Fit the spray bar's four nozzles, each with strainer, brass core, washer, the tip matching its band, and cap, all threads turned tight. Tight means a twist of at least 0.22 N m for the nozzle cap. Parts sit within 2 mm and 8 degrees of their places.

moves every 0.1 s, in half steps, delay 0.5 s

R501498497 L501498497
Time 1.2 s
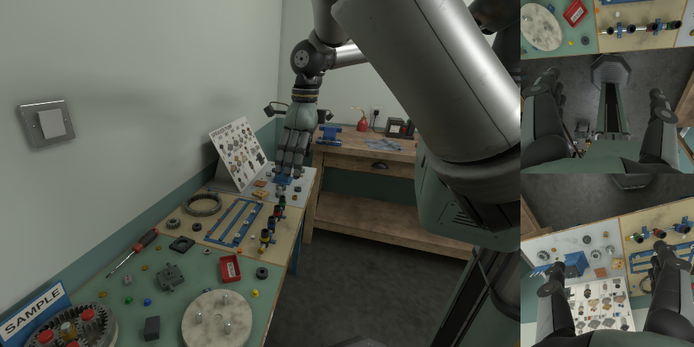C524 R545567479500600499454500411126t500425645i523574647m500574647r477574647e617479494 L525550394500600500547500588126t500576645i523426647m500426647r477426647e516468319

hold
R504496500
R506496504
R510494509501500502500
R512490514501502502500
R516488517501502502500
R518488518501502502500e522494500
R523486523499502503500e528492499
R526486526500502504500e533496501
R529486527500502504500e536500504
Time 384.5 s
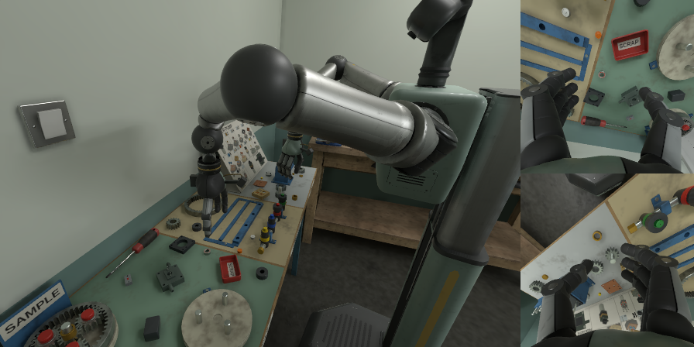C524 R536598484499600500425499434043t500469645i523528646m500529647r477529646e585498533 L467597396500600500493500400092t500558646i523448647m500449647r477449647e499502333

R547484604 L477528538t500490500i500505500m500505500r500505500
R546482600501500497500 L477530538t500490500i500503500
R537484584 L477528538t500489500
R531488569 L476528536t500498499i500502499m500502499r500502499
R522492547 L477526533t500499499i500502499r500502499e492532549
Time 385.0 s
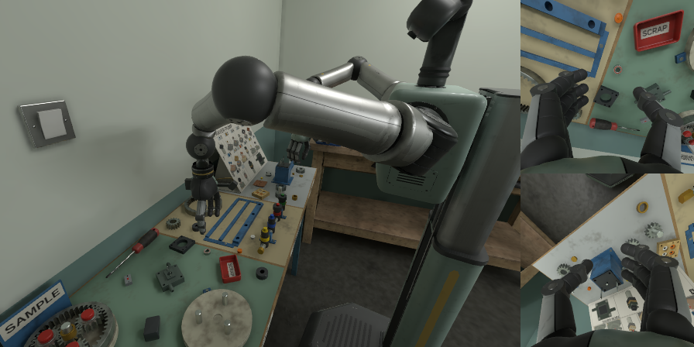C524 R549594514499600500425499434043t500469645i523528646m500529647r477529646e612499546 L460605407500600500493500400065t500548645i523465647m500465647r477465647e494505347

R513494527 L480524530t500498500i500501500r500501500e494532544
R506496510 L481522527t500498500
R503496501 L484518524t500497500
L487516521t500499500m500499501
L490514517
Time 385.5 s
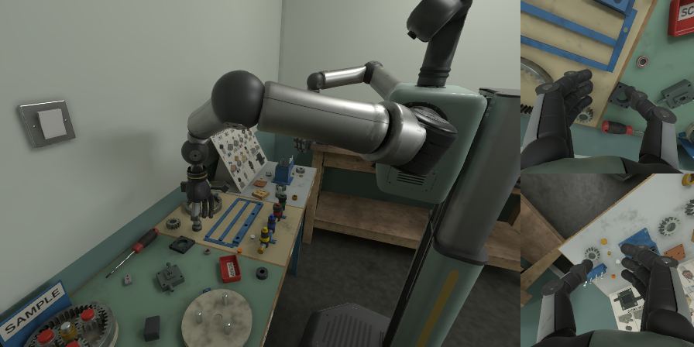C524 R560590540500600499425500434043t500469645i523528646m500529647r477529646e630503550 L453613418500600500493500400048t500535645i523470647m500470647r477469647e491511361

L493510514t500498500i500501500m500501501r500501500
L493508509t500499500i500499500m500501500r500500499
L494504507t500499500i500501500r500501500
L499502503t500498500i500499500m500499500r500499500
L500500500
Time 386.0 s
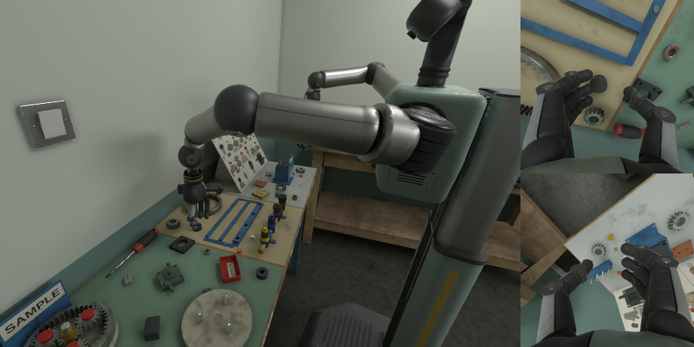C524 R561589544500600500425500434043t500469645i523528646m500529647r477529646e632503550 L447619426500600500493500400045t500534645i523471647m500471646r477470647e490517371

Lm500499500
hold
hold
hold
hold
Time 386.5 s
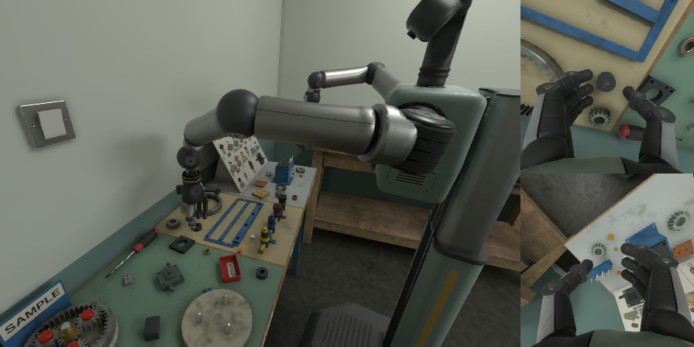C524 R561589544500600500425500434043t500469645i523528646m500529647r477529646e632503550 L445622429500600500493500400044t500533645i523471647m500471647r477471646e490519376

hold
R500498496
L503498497
hold
hold
L501498497
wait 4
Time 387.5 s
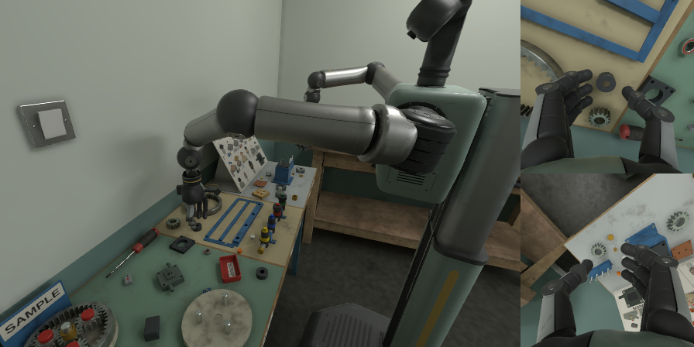C524 R561589543500600500425500434043t500469645i523528646m500529647r477529646e632503550 L445622429500600500493500400044t500532645i523470647m500470647r477470647e490520375

L501502497
L502506499
L504508498
L504508498
L502508499
L502508499
L501508497
L501508497
L501508497
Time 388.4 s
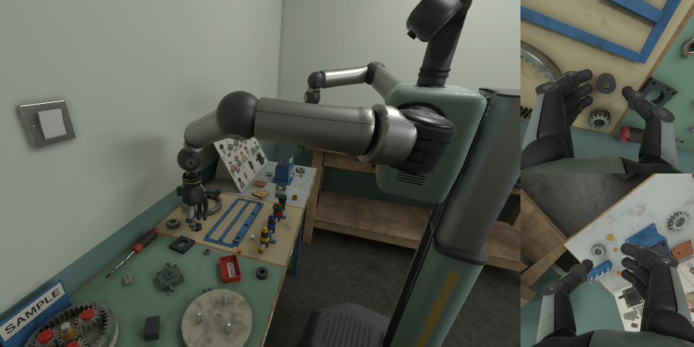C524 R561589543500600500425500434043t500469645i523528646m500529647r477529646e632503550 L446623429500600500493500400044t500532645i523470647m500470647r477470647e490520376

L501508497
L503508497
hold
L501502497
L501502497
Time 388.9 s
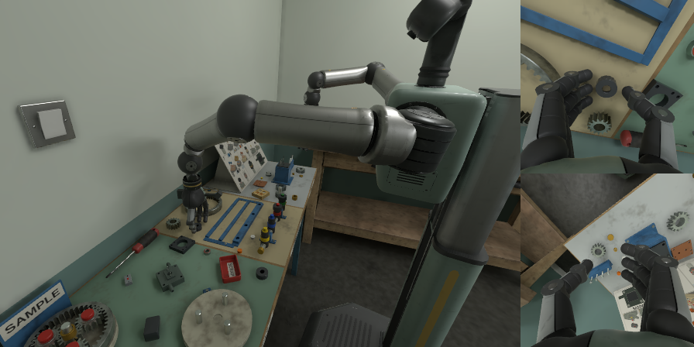C524 R561589543500600500425500434043t500469645i523528646m500529647r477529646e632503550 L445626429500600500493500400044t500532645i523470647m500470647r477470647e490522376

L501498497
hold
hold
hold
hold
hold
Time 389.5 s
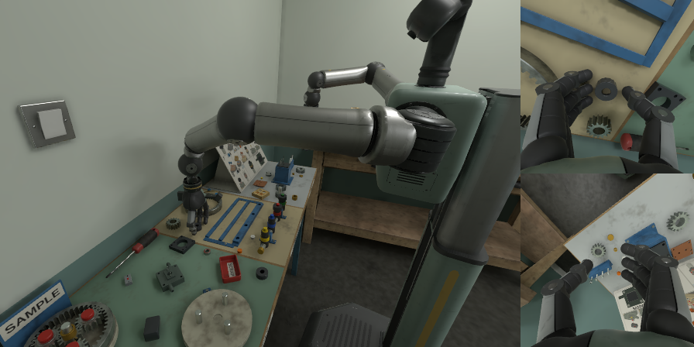C524 R561589543500600500425500434043t500469645i523528646m500529647r477529646e632503550 L446628429500600500493500400044t500532645i523470647m500470647r477470647e490523376

L502498499
hold
L504498498
hold
L504498498
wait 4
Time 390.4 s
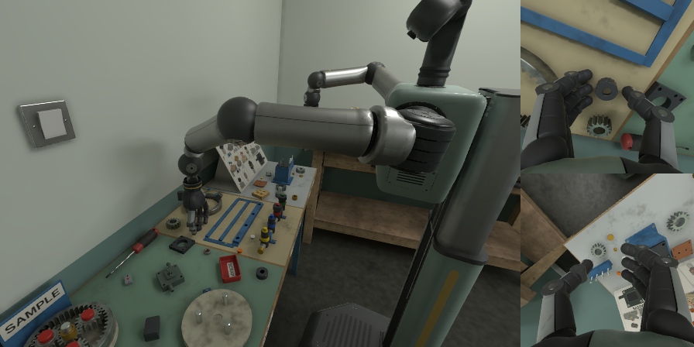C524 R561589543500600500425500434043t500469645i523528646m500529647r477529646e632503550 L446628429500600500493500400044t500532645i523470647m500470647r477470647e490523377

Lt500497500i500504500m500504500r500503500
Lt500493500i500507500m500507500r500507500
Lt500490500i500510500r500510500
Lt500495500i500505500m500505500r500505500
Lt500495500i500505500m500505500r500505500
Lt500499500i500501500m500501500r500501500
Lt500496499i500502499m500503499r500502499
Lt500493498i500503499m500504499r500502499
Lt500492497m500505498r500503499
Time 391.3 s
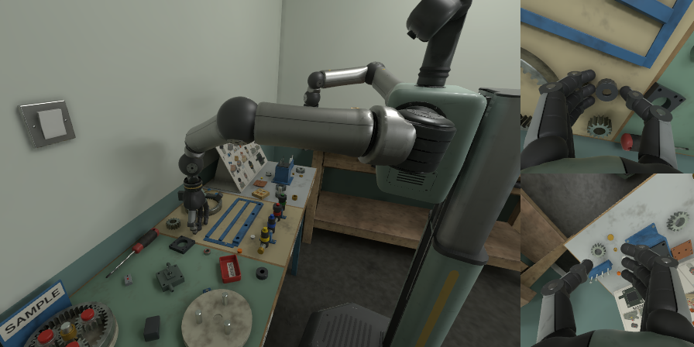C524 R561589543500600500425500434043t500469645i523528646m500529647r477529646e632503550 L446628429500600500493500400034t500527645i523476647m500475647r477475647e490523376

Lt500492497i500503499m500506498r500503499
Lt500493498m500508498
Lr500502500
Li500501500
hold
Li500501500m500509498
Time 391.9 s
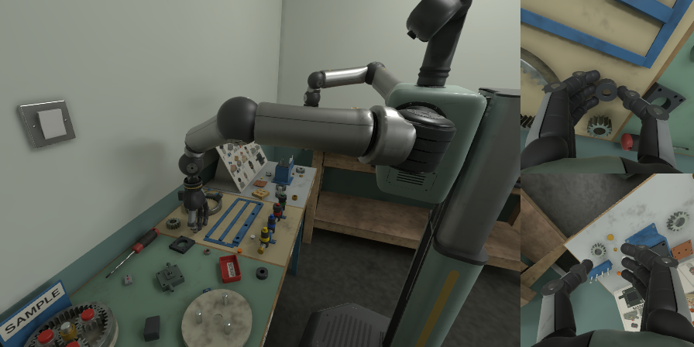C524 R561589543500600500425500434043t500469645i523528646m500529647r477529646e632503550 L446628429500600500493500400029t500523644i523481646m500476647r477481646e490523376

L501494497
L501484497
L516470496
L539460495
L568458491
L593460490
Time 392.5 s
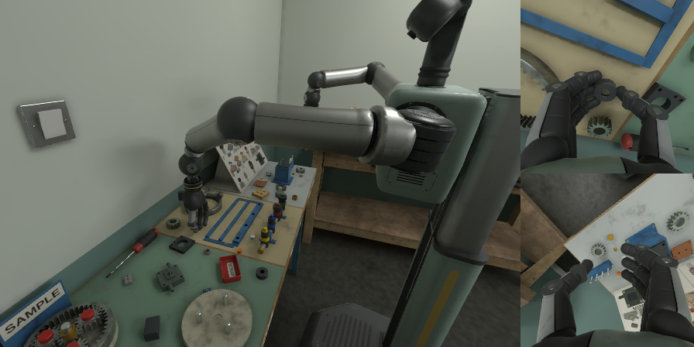C524 R561589543500600500425500434043t500469645i523528646m500529647r477529646e632503550 L446627429500600500493500400028t500521644i523483645m500475647r477483645e490523376

L608462488e502472454
L609466487e504474464
L612464488
L610464489
L608464490e505478487
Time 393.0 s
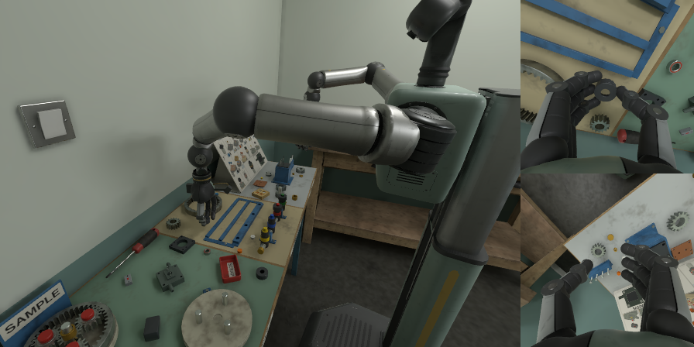C524 R561589543500600500425500434043t500469645i523528646m500529647r477529646e632503550 L457619428500600500493500400028t500521644i523484645m500475647r477483645e490518369

L608466488t500495499m500510497e510460498
L598472490e509464505
L585480491e505478507
L560494493
L534508494
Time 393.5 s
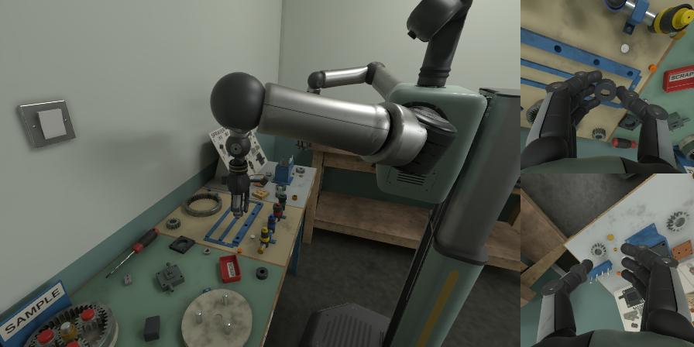C524 R561589543500600500425500434043t500469645i523528646m500529647r477529646e632503550 L487609425499600500493500400028t500521644i523484645m500475647r477483645e491511357

L516512496
L506506498
hold
hold
hold
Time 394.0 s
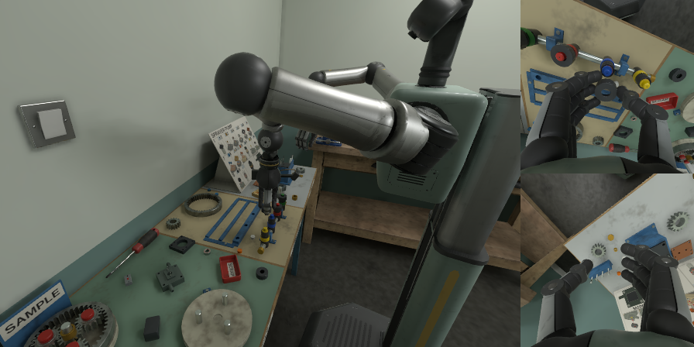C524 R561589543500600500425500434043t500469645i523528646m500529647r477529646e632503550 L508605423500600500493500400028t500522644i523484645m500476647r477483645e493504357

hold
hold
hold
hold
L499500498
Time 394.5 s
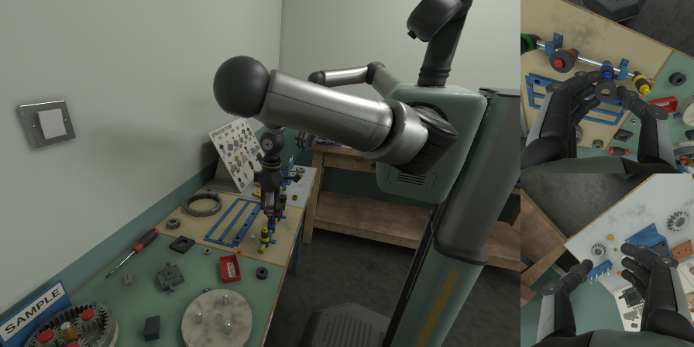C524 R561589543500600500425500434043t500469645i523528646m500529647r477529646e632503550 L509606423500600500493500400028t500522644i523484645m500476647r477483645e492505358

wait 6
L504498498
L507500497
L512500497
L514502496501500502500
L512502497
L512504497
L507506497
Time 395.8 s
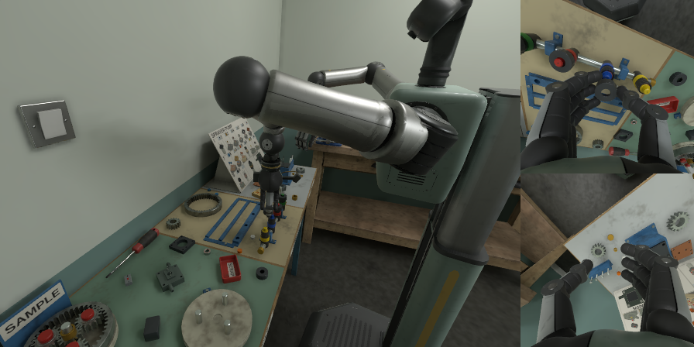C524 R561589543500600500425500434043t500469645i523528646m500529647r477529646e632503550 L509606423500600500493500400028t500522644i523484645m500476647r477483645e492505358

L503508497
L501508497
L501508497
L501508497
L502508499
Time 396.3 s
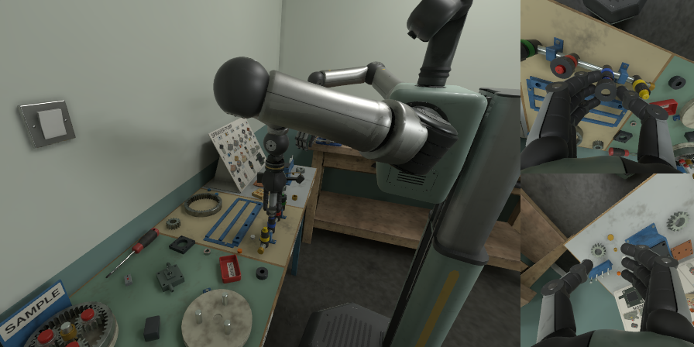C524 R561589543500600500425500434043t500469645i523528646m500529647r477529646e632503550 L512607423500600500493500400028t500522644i523484645m500476647r477483645e492505359

L502508499
L501506497
L501506497
hold
L500506496
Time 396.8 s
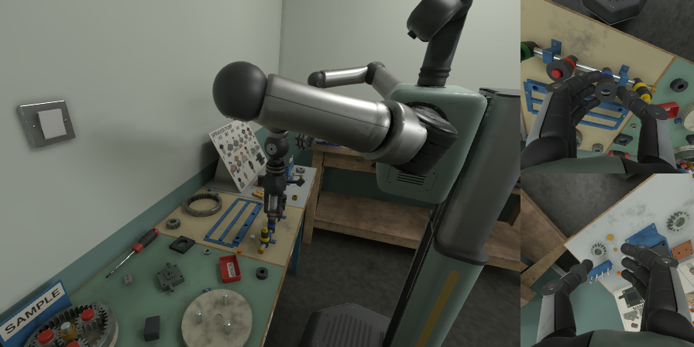C524 R561589543500600500425500434043t500469645i523528646m500529647r477529646e632503550 L512609423500600500493500400028t500522644i523484645m500476647r477483645e492507359

L500506496
L500506496
L501506497
L501506497
L501504497500500500500
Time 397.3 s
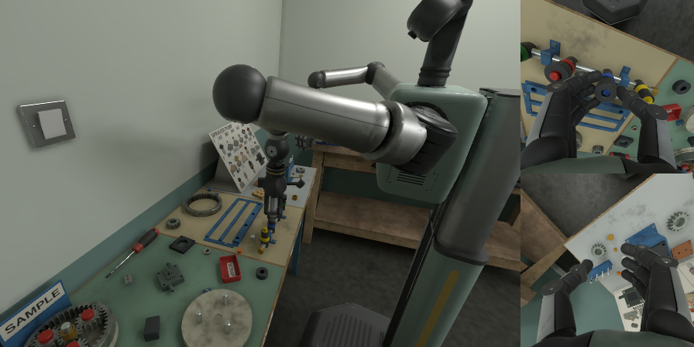C524 R561589543500600500425500434043t500469645i523528646m500529647r477529646e632503550 L513611423500600500493500400028t500522644i523484645m500476647r477483645e491508360

L501502497
hold
hold
L501502497500514500500t500491498i500502500r500501500
L501502497500530500500t500489496i500503499m500510498r500503499
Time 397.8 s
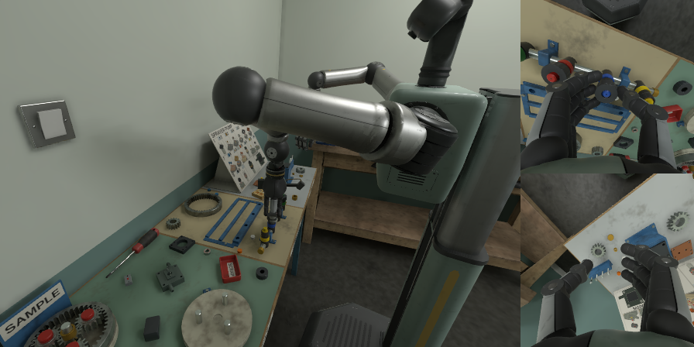C524 R561589543500600500425500434043t500469645i523528646m500529647r477529646e632503550 L512612423500600500493500400028t500523645i523484645m500477646r477483645e491509360

L499500498500550500500t500488496e502492506
L499500498500572500500
L499500498500592500500t500489497i500501500m500511498
L499502498499604498500e503488507
L498502501499608498500
L499500503500610500500t500491497
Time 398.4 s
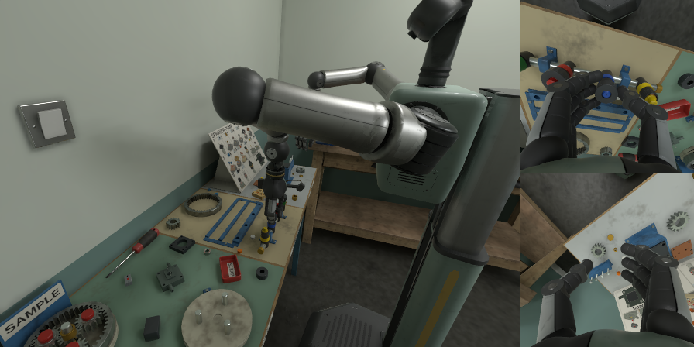C524 R561589543500600500425500434043t500469645i523528646m500529647r477529646e632503550 L512613423499600500478500402028t500522645i523485645m500477646r477485645e491509360

L501500502500610500500i500499500r500499500e502488510
L501502502500608500500t500492498m500510498
L501502502502610499500t500493498r500499501e505486511
L501500502502610499500
L503500503500610500500
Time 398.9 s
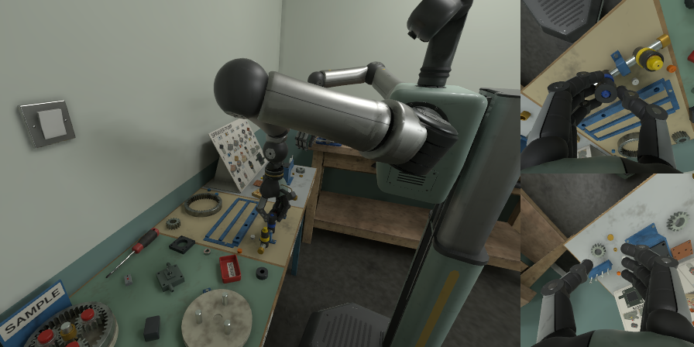C524 R561589543500600500425500434043t500469645i523528646m500529647r477529646e632503550 L512613423500600500410500457028t500522645i523487645m500476646r477486645e492506361

L503502503500610500500i500499501
L503502503502610499500e505486513
L505500502502612499500t500494498m500509498r500499500
L504500500500608500500m500509498
L504502500499610498500m500508498e497510503
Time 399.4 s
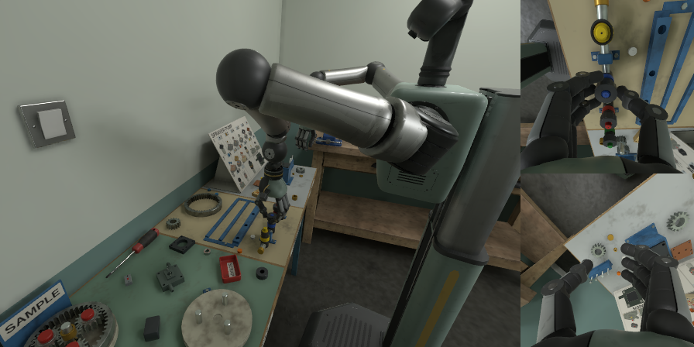C524 R561589543500600500425500434043t500469645i523528646m500529647r477529646e632503550 L511613423500600500416500554028t500522645i523486645m500476647r477485645e493502362

L504500500501612497500t500495499
L506500500502610499500m500510498
L506500498502608499500
L506500498500608500500e497506503
L506502498500608500500m500509498
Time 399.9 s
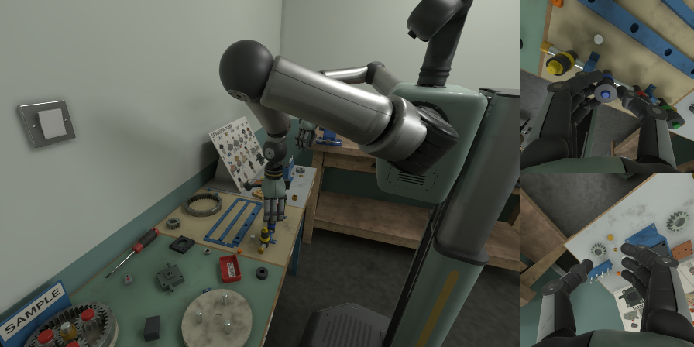C524 R561589543500600500425500434043t500469645i523528646m500529647r477529646e632503550 L512613424500600500502500600028t500522645i523485646m500476647r477484646e494499365

L504502498501604497500
L503500497501590497500t500497499i500499500m500508498r500499500
L503500497500568500500
L503500497500538500500
L501500497500514500500m500509498
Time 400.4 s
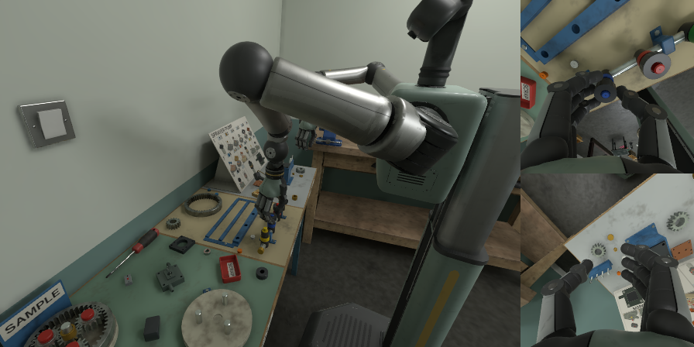C524 R561589543500600500425500434043t500469645i523528646m500529647r477529646e632503550 L512613424500600499587500550028t500521645i523485646m500475647r477484646e494499365

Lt500496499m500510498
Lt500495499r500501500
Lt500496499i500501500m500508499
Lt500499500m500503500
L502500499499498498500t500501500i500499500m500499500r500499500
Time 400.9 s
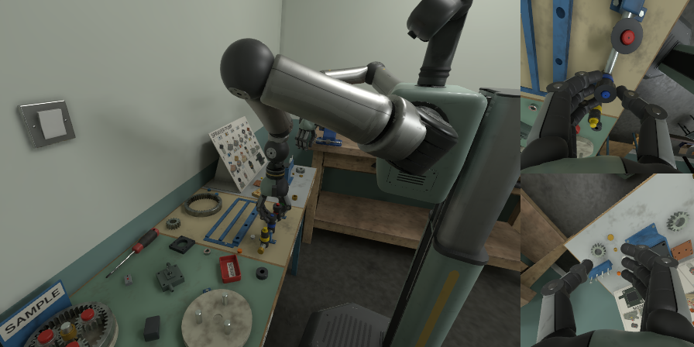C524 R561589543500600500425500434043t500469645i523528646m500529647r477529646e632503550 L513613424500600499599500490029t500522645i523484646m500475647r477483646e494498366

L502502499499494498500r500498500
L501502497500488500500t500501500i500498500m500499500
L501500497501476502500t500502500i500498500r500498500
L501498497501458502500t500504500i500496500m500497500r500496500
L501500497500430500500t500507499i500490500m500493499r500491500e496510495
L500500500500406500500t500507500i500490501m500493500r500491501
L500500500501396502500i500492501m500496500r500492501
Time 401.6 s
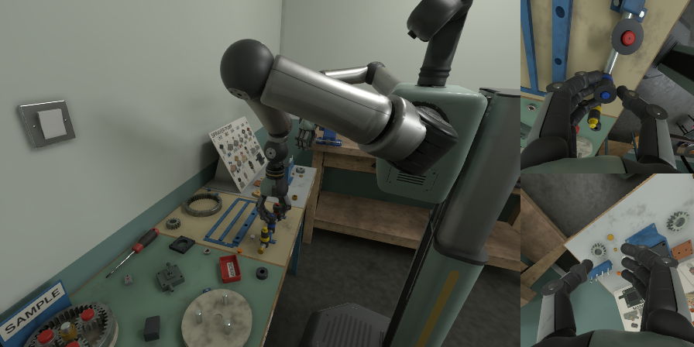C524 R561589543500600500425500434043t500469645i523528646m500529647r477529646e632503550 L513613424500600499600499493031t500523645i523483646m500474647r477483646e494498366

L499500498501394502500m500499500e495514493
L499500498501394502500i500498500m500502500
L499500498500392500500m500503500
L501500497500394500500i500499500m500503500e498512494
L499500498501394502500
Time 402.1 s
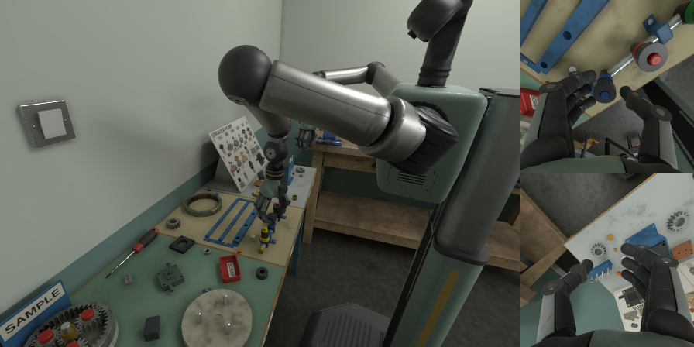C524 R561589543500600500425500434043t500469645i523528646m500529647r477529646e632503550 L513613424501600499585500552044t500529645i523474646m500468647r477474646e493501365

L499500498499392503500
L498498496500392500500
L498498496500392500500e497512493
L500500496501394502500
L501500497501394502500
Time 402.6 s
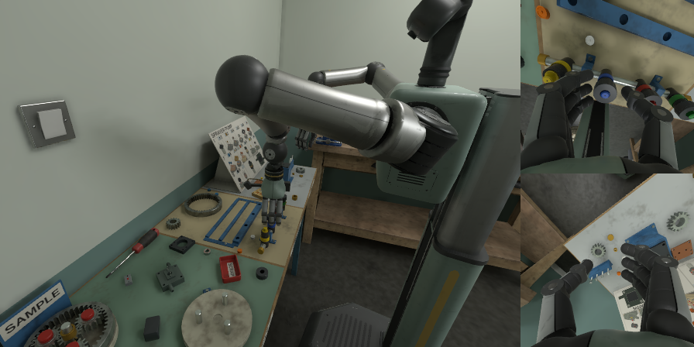C524 R561590543500600500425500434043t500469645i523528646m500529647r477529646e632503550 L512614424501600500501500600043t500531645i523472647m500470647r477471647e492504363

L501500497500392500500
L500498496498392501500e497508499
L500500496498392501500
L503498497501390502500
L503498497501392502500e497514499
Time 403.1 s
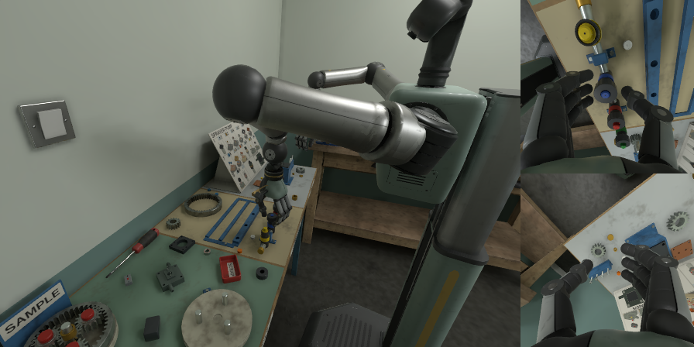C524 R561589543500600500425500434043t500469645i523528646m500529647r477529646e632503550 L512614424500600501416500554043t500531645i523471647m500470647r477471647e491508361

L502500495500394500500
L503500497500394500500e500504504
L503500497500392500500e503484507
L504498498501394502500
L504498498501392502500e501500502
